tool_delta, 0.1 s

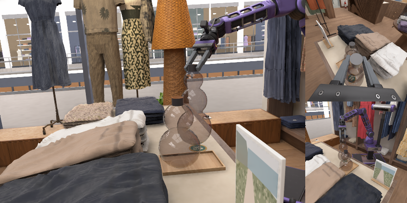R 141 88 911, -51 57 -64, -78 0 62, 37. Camera 401, -1 22 98, 100 6 0

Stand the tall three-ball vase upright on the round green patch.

R490489505502500500490
